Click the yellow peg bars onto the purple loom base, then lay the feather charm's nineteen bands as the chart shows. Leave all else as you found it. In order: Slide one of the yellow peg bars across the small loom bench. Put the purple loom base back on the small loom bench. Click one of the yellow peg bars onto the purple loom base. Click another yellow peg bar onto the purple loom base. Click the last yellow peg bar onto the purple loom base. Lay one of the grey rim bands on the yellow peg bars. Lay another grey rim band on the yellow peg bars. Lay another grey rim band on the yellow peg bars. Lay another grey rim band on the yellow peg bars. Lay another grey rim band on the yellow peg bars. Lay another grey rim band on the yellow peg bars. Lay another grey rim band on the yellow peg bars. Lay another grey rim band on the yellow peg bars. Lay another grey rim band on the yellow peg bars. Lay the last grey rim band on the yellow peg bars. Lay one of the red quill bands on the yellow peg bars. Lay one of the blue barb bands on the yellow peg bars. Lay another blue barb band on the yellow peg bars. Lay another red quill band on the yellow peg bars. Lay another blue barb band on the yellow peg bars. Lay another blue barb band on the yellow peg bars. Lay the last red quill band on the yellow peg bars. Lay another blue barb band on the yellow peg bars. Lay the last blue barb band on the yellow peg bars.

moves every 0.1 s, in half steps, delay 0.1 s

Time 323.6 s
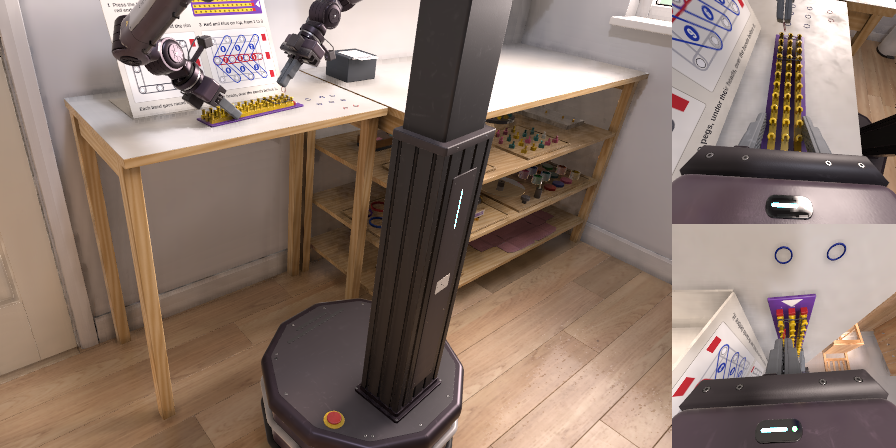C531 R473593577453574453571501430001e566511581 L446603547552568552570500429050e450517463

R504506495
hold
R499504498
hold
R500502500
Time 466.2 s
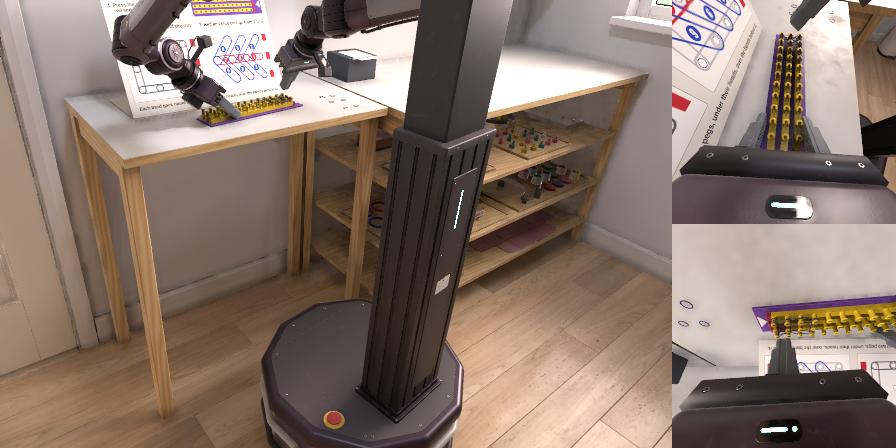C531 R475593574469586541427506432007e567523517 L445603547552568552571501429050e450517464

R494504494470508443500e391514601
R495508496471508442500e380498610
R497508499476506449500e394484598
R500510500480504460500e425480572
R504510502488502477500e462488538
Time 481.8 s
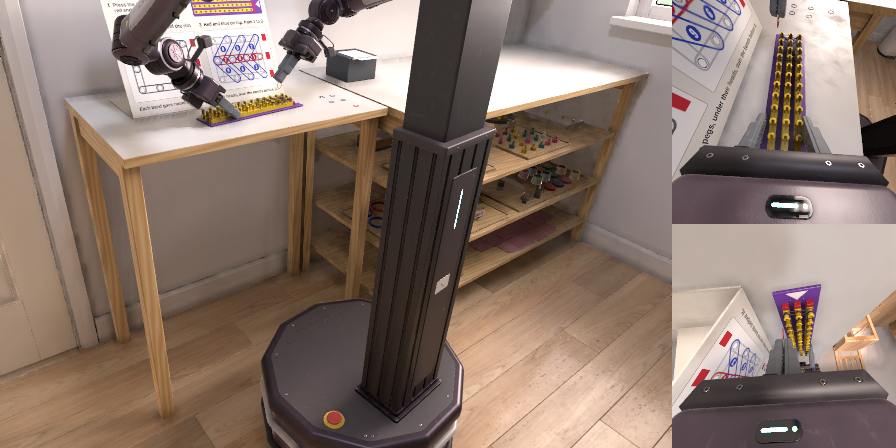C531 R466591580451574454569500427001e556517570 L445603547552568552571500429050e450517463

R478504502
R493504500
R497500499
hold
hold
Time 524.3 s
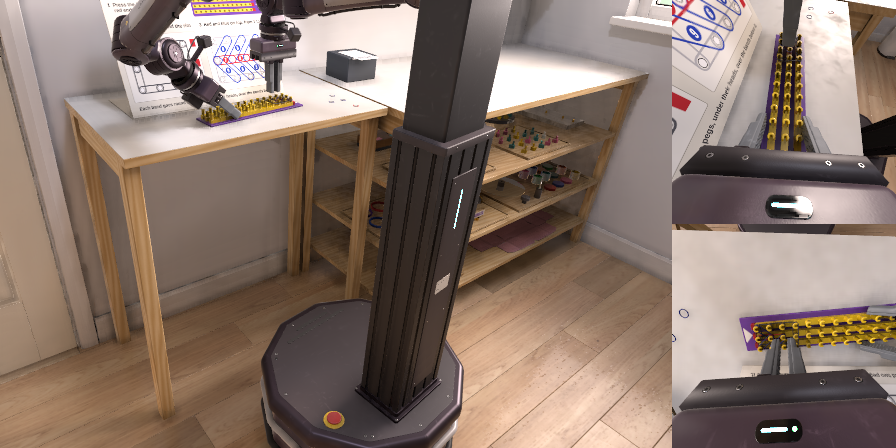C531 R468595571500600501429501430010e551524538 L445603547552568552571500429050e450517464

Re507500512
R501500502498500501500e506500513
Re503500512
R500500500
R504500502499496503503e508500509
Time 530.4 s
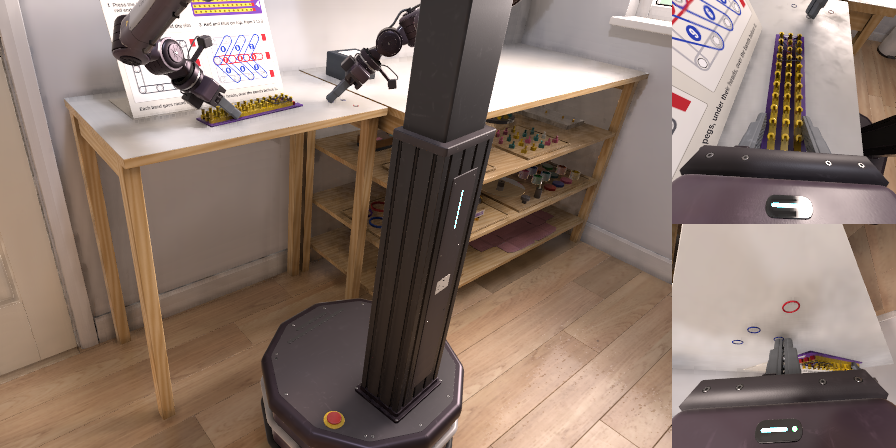C531 R504604589433574503496500400001e597517539 L445603547552568552571500429050e450517464

R496468498500502500500e523488507
R482450490500508500500
R466444483500514500500
R445452475500528500500
R432468469500540500500
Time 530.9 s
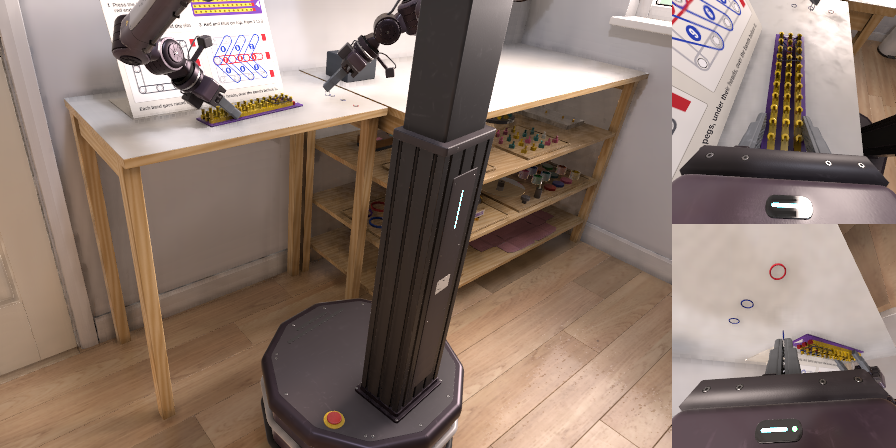C531 R499593586434574508488500401001e599516533 L445603547552568552571500429050e450517464

R426482468500550500500
R423492467500554500500
R425496466502556499500
R430498466502554499500
R441500469502542499500
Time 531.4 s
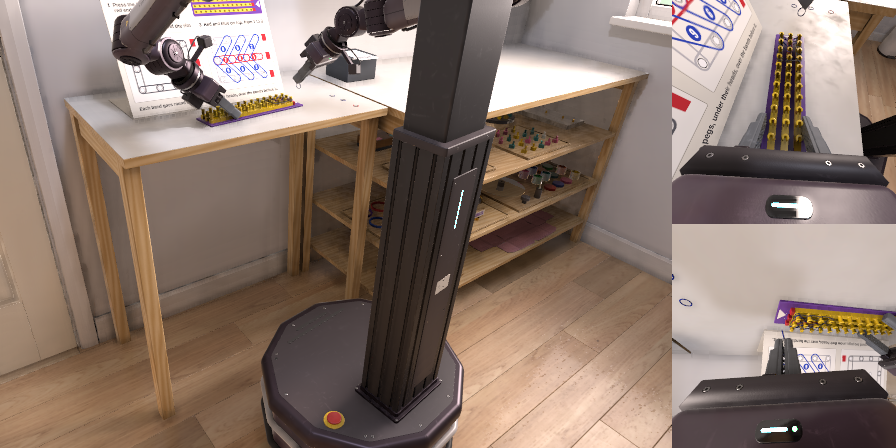C531 R479590578445574538443499418001e580520513 L445603547552568552571500429050e450517464

R455502476502528499500e438506484
R472504485500514500500e466506507
R484504493e487506513
R494504499e496504509
hold
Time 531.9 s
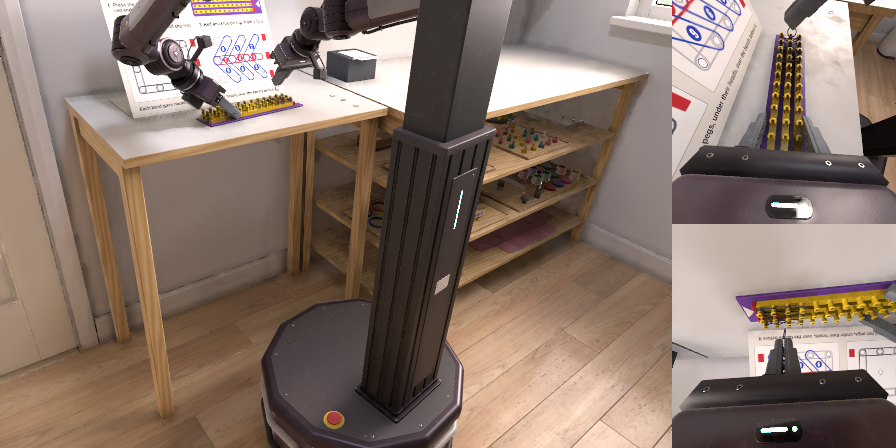C531 R469590573453574547429500429001e572521512 L445603547552568552571500429050e450517464

hold
hold
hold
hold
hold
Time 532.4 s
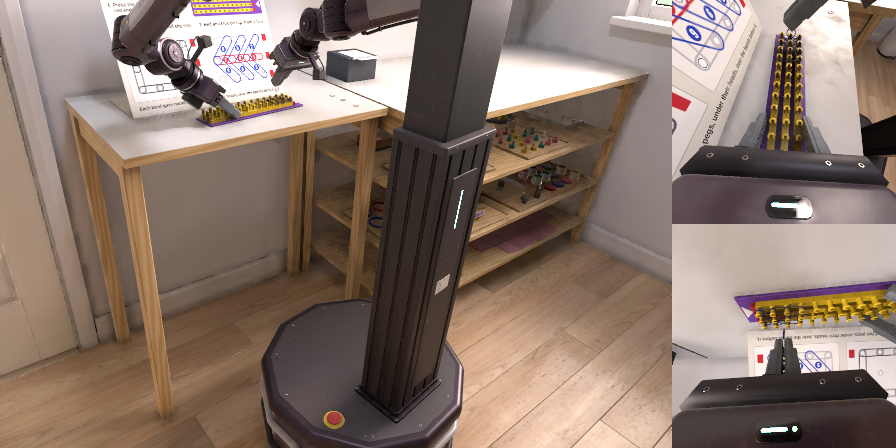C531 R469590573452574547429500429001e572521512 L445603547552568552571500429050e450517464

hold
hold
hold
hold
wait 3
R500512500
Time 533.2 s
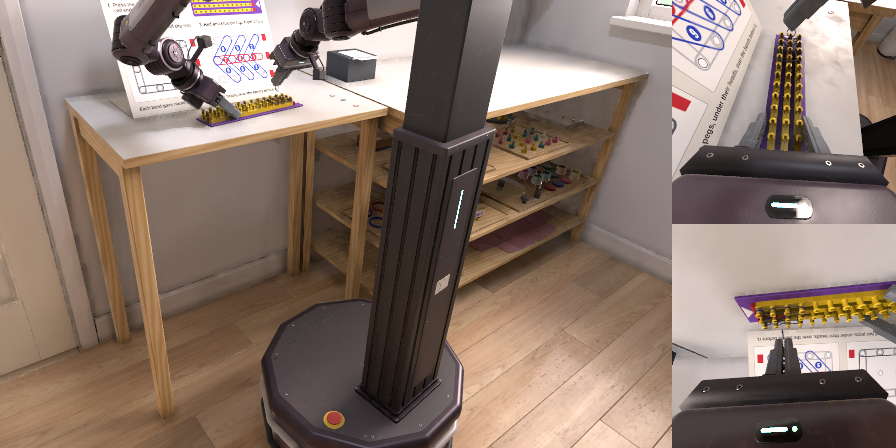C531 R469590573452574547429500429001e572521512 L445603547552568552571500429050e450517464

R500520500
R500516500500502500500
R501506502
R501504502
hold
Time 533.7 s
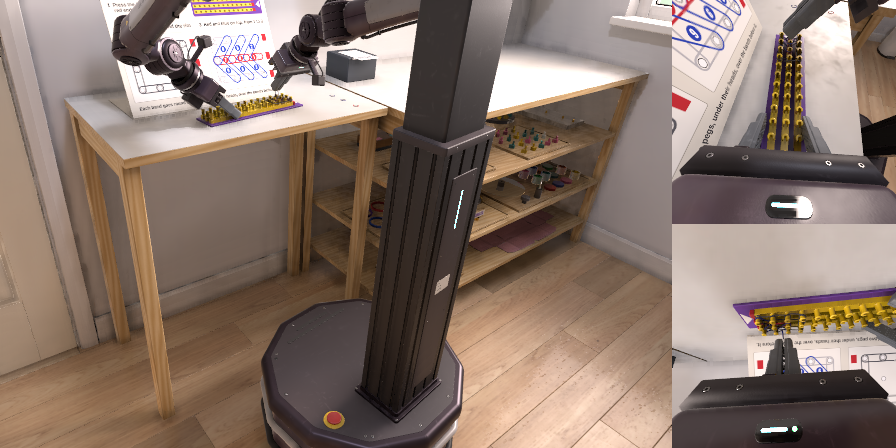C531 R469594573453574548429500430001e571521513 L445603547552568552571500429050e450517464

R500502500
R500502500
R499504498
R498504497
R494502494
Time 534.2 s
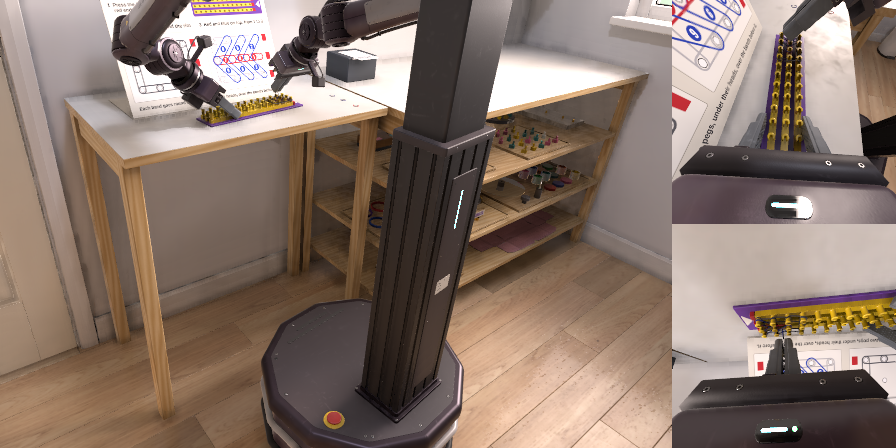C531 R469595573453574547429500430001e570521513 L445603547552568552571500429050e450517464

R492502491
R492502491e494502506
R493504493e498504513
R494508494e498506515
R495508496e500506514
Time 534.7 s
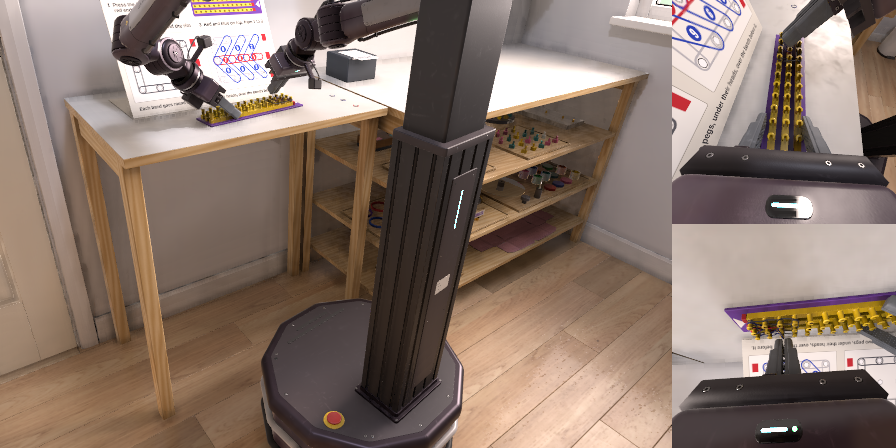C531 R467596571453574547429500430001e569522515 L445603547552568552571500429050e450517464

R500506496
R504506495
R501504497
R497500502
R493498504
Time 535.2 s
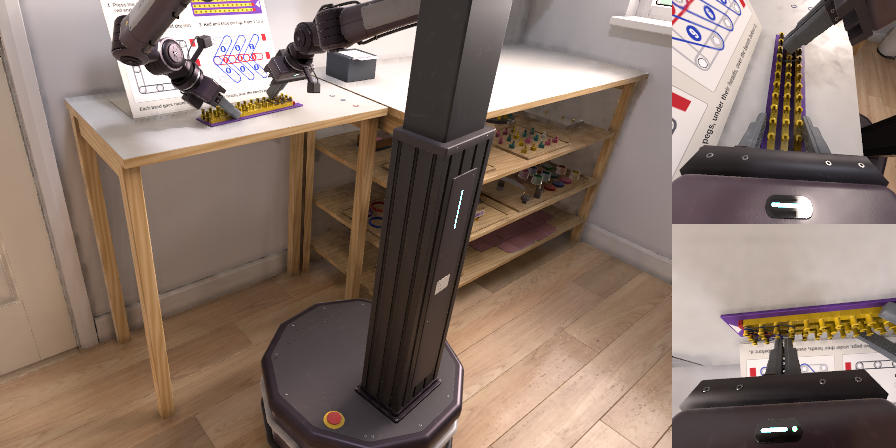C531 R466597570453574547429500430001e569522516 L445603547552568552571500429050e450517464

R495500503
R500500496
R504500488
R505500490
hold
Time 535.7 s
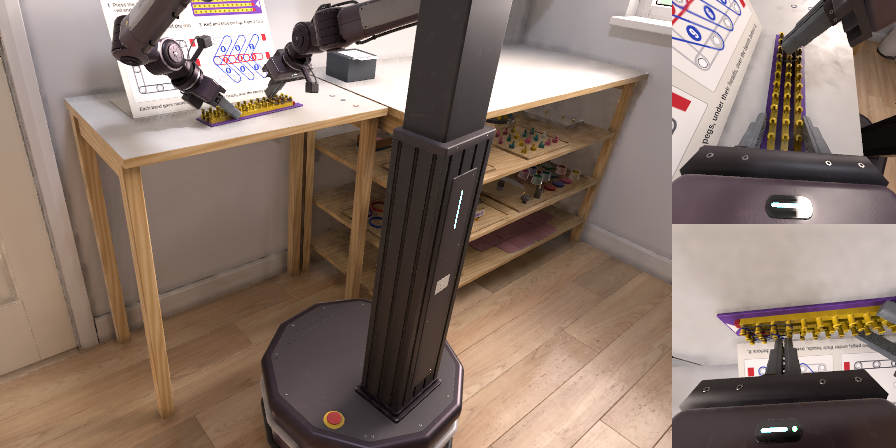C531 R466597569453574547429500430001e569522515 L445603547552568552571500429050e450517464

hold
R500500500
hold
R506502499
R511506498
R516502499
R515494502500496500500
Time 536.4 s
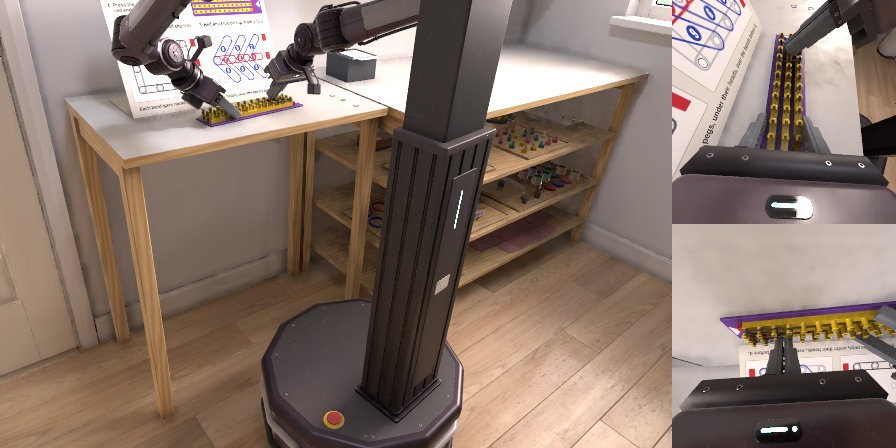C531 R468598568453574547429500430001e570522515 L445603547552568552571500429050e450517464

R512494504500484500500
R508498505500470500500
R505500504500464500500
R503500505500464500500
R503500505500464500500
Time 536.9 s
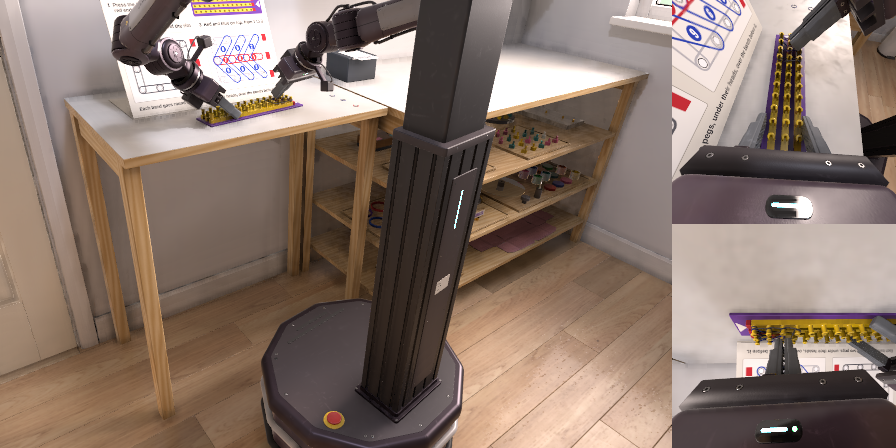C531 R470597569444574536446500416001e580522522 L445603547552568552571500429050e450517464

R503500505500462500500
R501500506500462500500
R501498506500464500500
R500498504500464500500
R500500504498462501500
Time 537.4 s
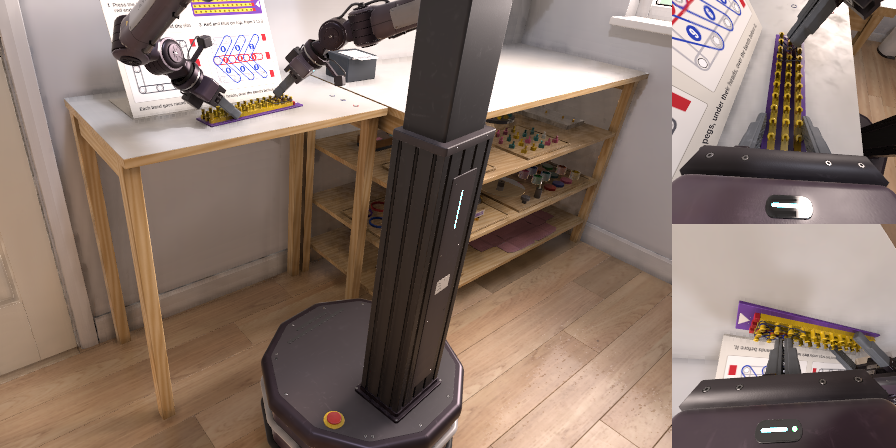C531 R470597570435574515478501402001e585522535 L445603547552568552571500429050e450517464

R499500506498462501500
R500500507500466500500
R503498505500480500500
R508496502
R514498500
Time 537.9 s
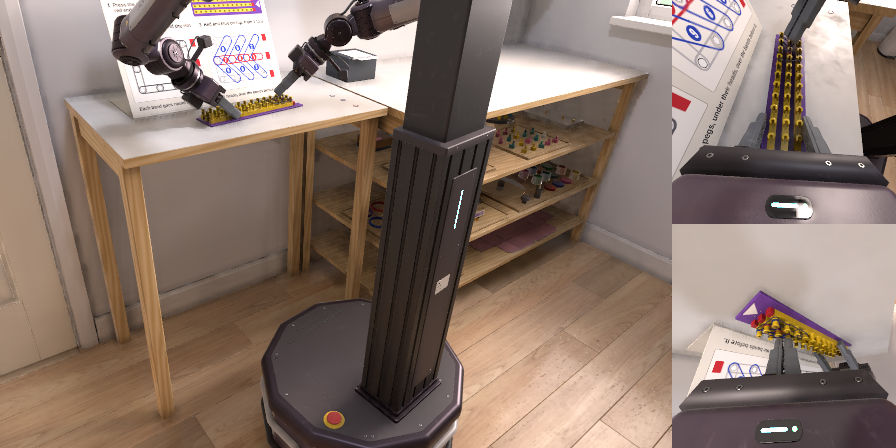C531 R471596572433574497505500400001e585522545 L445603547552568552571500429050e450517463

R517498501
R517498504
R518500503
R518502503
R518504503
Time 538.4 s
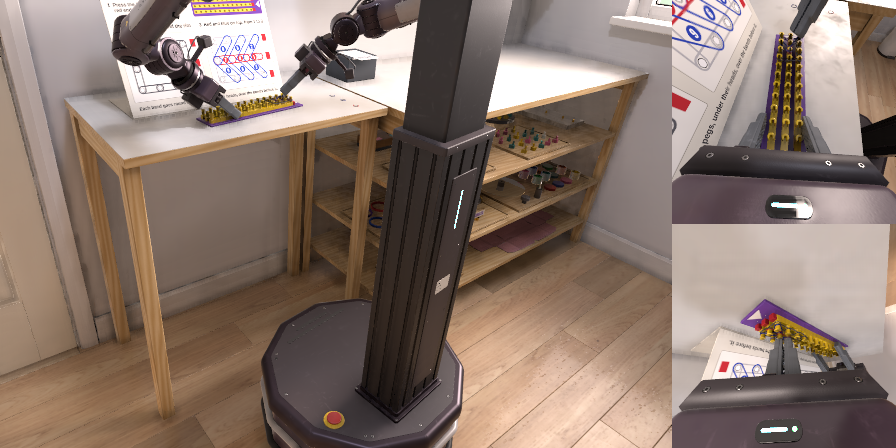C531 R475596572433574497505500400001e588521545 L445603547552568552571500429050e450517464

R511504503
R502504499
R495506496
R495506491
R497504492
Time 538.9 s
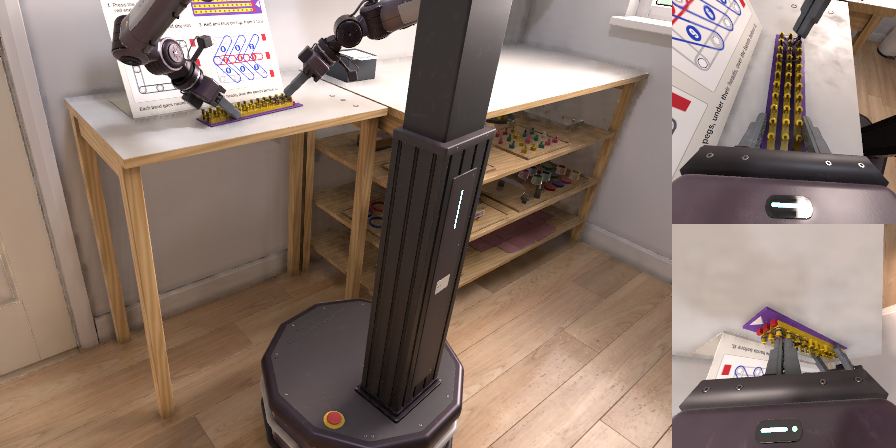C531 R476597572433574497505500400001e588521544 L445603547552568552571500429050e450517464

R500502493
R502498492
R503496489
R503498486
R503500482
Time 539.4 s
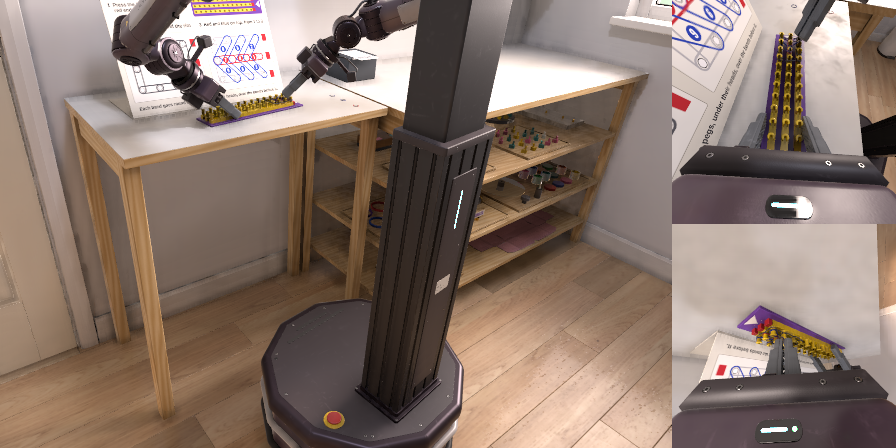C531 R476597570433574497505500400002e589521543 L445603547552568552571500429050e450517464

R505500481499498498500
R507500481
R508506486
R505512492
R504510502
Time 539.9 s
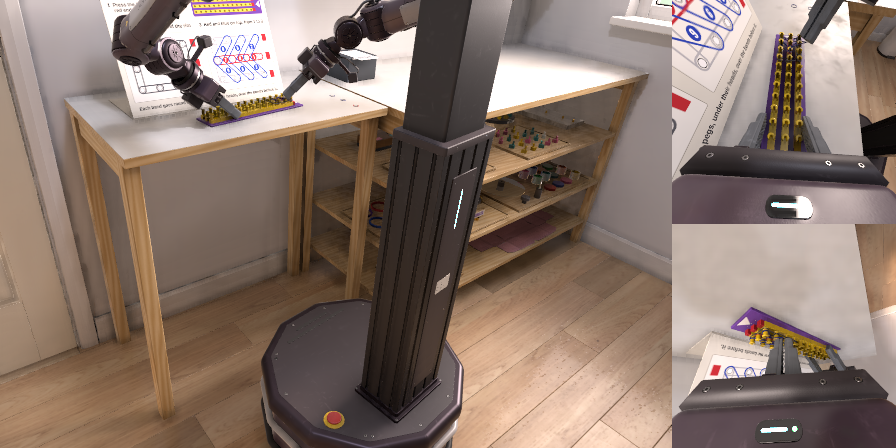C531 R477598567433574497505501400002e590520542 L445603547552568552571500429050e450517464

R503504512
hold
hold
R502502499
hold
hold
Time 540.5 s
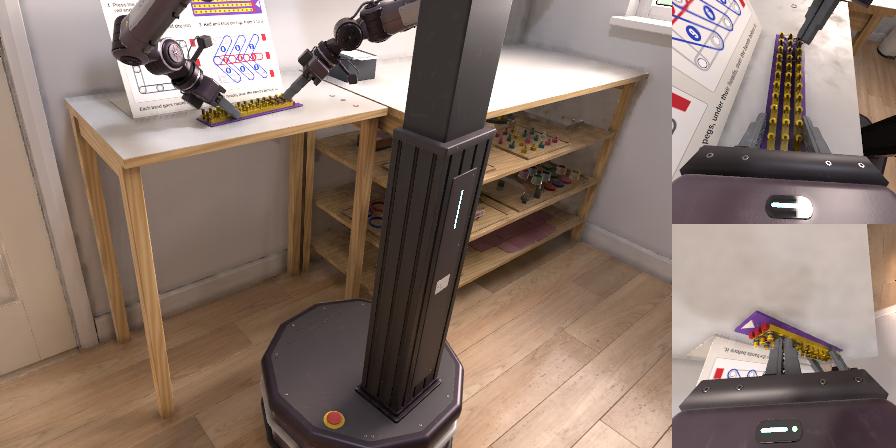C531 R477598569433574496506500400001e589521543 L445603547552568552571500429050e450517464

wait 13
R503502498
hold
hold
R503502498499500498507
hold
hold
hold
hold
hold
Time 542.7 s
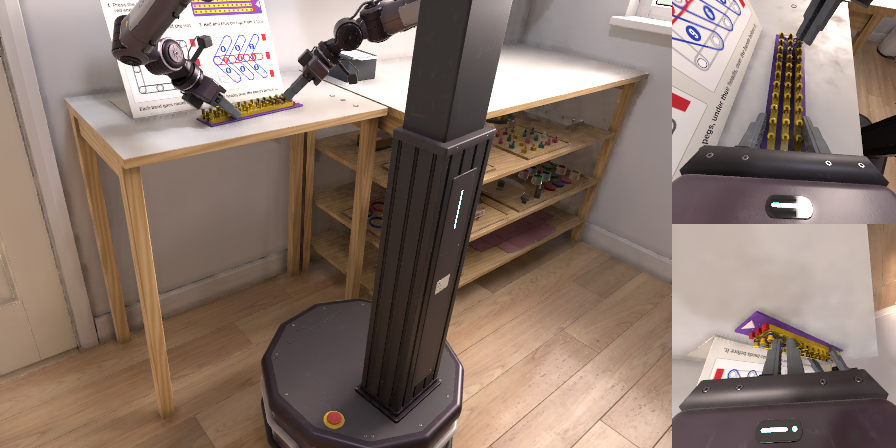C531 R477598569433574496506500400007e589521543 L445603547552568552571500429050e450517464

hold
R502498499
R502494499500500500506
R500484500
R497476499500502500497
R494476501502516499500
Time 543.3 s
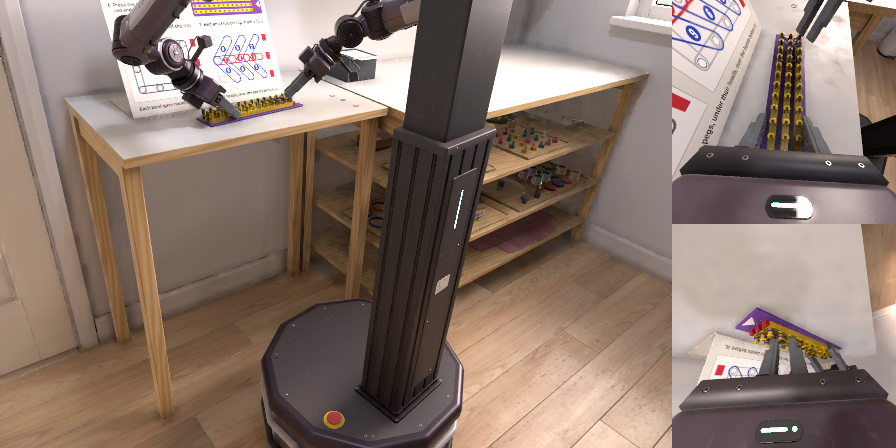C531 R477595569433574496505500400013e590520543 L445603547552568552571500429050e450517464

R489480505502534499500
R487488506500550500500
R485494509500558500497
R486502508500560500500
R487504510500562500497
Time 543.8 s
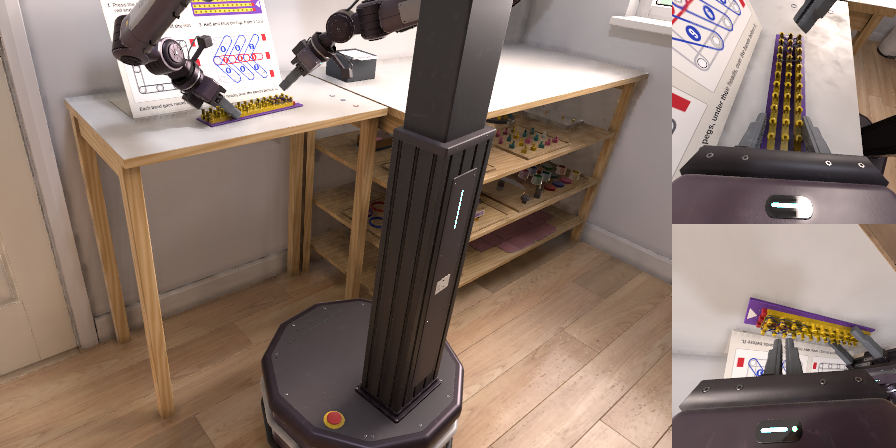C531 R473592572438574526461500408004e587521527 L445603547552568552571500429050e450517464

R490508506502558499500
R491510505502552499500
R495512503502536499500
R498514501502516499500
hold
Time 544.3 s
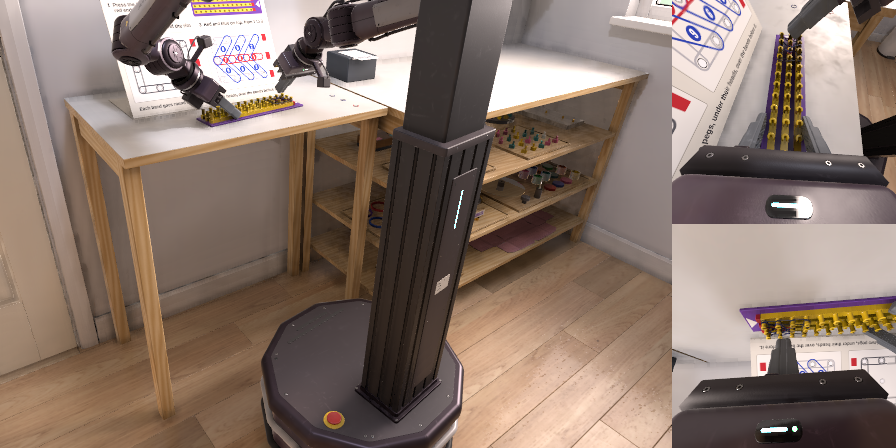C531 R472595573453574547429500429000e574522517 L445603547552568552571500429050e450517464

hold
R500500500
hold
R500502500
R500506500
R500512500
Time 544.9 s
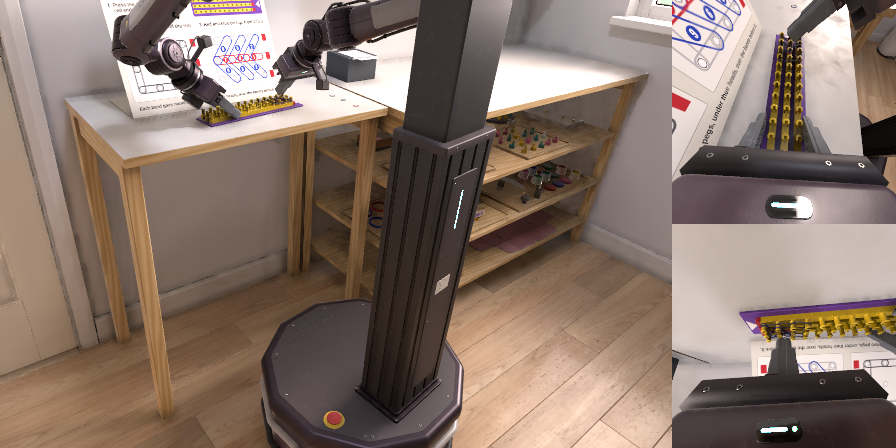C531 R472596573453574548429501429000e574522517 L445603547552568552571500429050e450517464

R498510497
R496504493
R492502491
R489502490
R486502485
